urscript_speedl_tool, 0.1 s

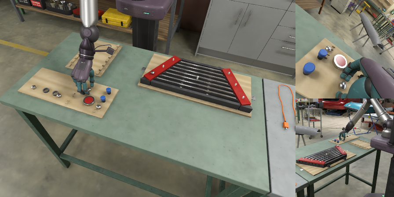R -238 641 578, 1 100 0, -33 0 -95, 32, tips 15 23 125, 23 70 125, 6 70 125, -10 40 66, -22 39 60. Base. Camera 1525, 3 77 63, 100 -4 0

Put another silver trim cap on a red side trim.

speedl(in_tool([-0.005, 0.003, -0.003, -0.05, -0.03, 0.00]), a=5)
rq_move(198)
set_thumb([0.000, 0.031, 0.000])
set_index([0.000, -0.025, 0.000])
set_middle([0.000, -0.025, 0.000])
set_ring([0.000, 0.000, 0.000])
set_little([0.000, 0.000, 0.000])
set_base([0.000, 0.000, 0.00])
